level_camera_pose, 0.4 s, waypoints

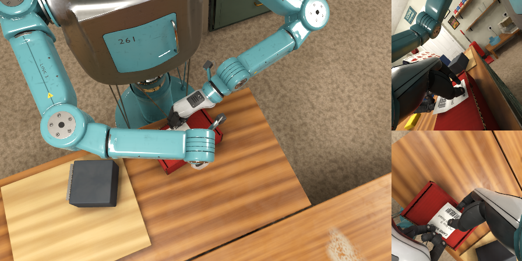R -27 843 291, -41 64 65, 34 77 -55, 9, tips 15 30 124, 15 65 125, 6 43 69. L -62 852 355, -35 90 -24, 75 43 50, 2, tips 15 -35 124, 16 -60 125, 6 -43 75. Base. Camera 930, -1 93 37, 100 1 0
R493711323459564565534577445009t500500500i500500500m500500500 L485713339465590476575543550002t500500500i500500500m500500500 B500500500

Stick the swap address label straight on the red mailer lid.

R493711322460565565534576445012i499503500m500500503 L485715339465591477575542550017t500515503
